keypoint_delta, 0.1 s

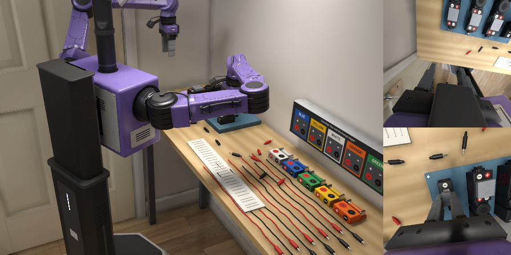R 162 743 1527, -11 99 7, -43 -12 90, 20. L -94 551 1712, 0 100 0, 44 0 -90, 55. Base. Camera 823, 1 48 88, 100 -1 0

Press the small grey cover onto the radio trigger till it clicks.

R498506499492498518509503482 L500500500
